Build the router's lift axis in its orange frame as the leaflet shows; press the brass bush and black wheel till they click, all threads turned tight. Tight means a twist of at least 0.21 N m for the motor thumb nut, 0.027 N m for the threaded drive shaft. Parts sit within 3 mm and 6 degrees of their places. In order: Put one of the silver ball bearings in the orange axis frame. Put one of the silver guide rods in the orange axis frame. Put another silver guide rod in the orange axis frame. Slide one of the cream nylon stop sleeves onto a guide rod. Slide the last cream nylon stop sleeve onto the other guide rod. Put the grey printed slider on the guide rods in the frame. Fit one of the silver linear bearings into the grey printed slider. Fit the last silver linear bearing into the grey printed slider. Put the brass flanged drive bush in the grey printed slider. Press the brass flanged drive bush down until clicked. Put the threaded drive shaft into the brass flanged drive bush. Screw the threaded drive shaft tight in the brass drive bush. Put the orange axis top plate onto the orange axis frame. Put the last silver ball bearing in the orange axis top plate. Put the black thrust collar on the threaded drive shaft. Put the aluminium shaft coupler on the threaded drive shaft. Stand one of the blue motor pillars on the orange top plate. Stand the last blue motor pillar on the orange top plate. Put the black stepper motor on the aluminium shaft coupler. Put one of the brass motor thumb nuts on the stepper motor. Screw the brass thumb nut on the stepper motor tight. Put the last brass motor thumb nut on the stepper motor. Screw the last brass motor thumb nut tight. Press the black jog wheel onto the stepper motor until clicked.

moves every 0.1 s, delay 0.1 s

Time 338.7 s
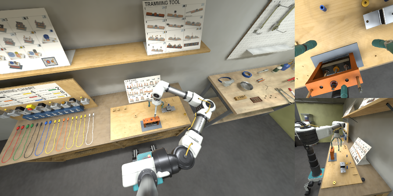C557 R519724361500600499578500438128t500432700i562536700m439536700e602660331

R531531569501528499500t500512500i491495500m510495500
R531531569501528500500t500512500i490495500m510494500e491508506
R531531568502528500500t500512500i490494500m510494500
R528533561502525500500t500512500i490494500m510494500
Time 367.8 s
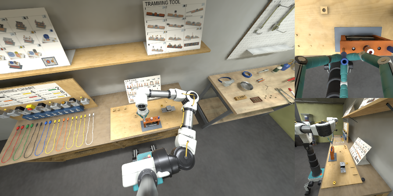C557 R491712331502600500595498469010t500489698i511506699m490506698e575654345

hold
R499505499
R499515499e504505499
R499523498
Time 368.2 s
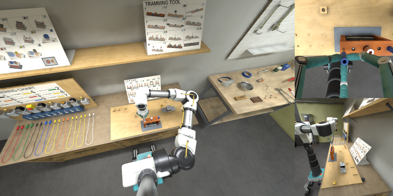C557 R491713331503600500595497469010t500489698i511506699m490506698e574654345

R499525499
R499522499
R499519498
R499514498
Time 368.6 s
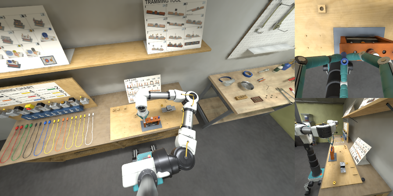C557 R491719331503600500595497469010t500489698i511506699m490506698e575655345

hold
hold
hold
hold
hold
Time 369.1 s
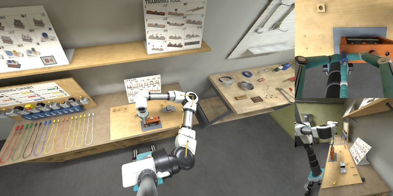C557 R491722331503600500595497469010t500489698i511506699m490506698e575657345

Rt500506498i488495495m511494495
Rt500502500i496498499m504498499
R499498499t500499500i501500500m499500500
Rt500499500i501501500m499501500
Rt500498500i501501500m499501500
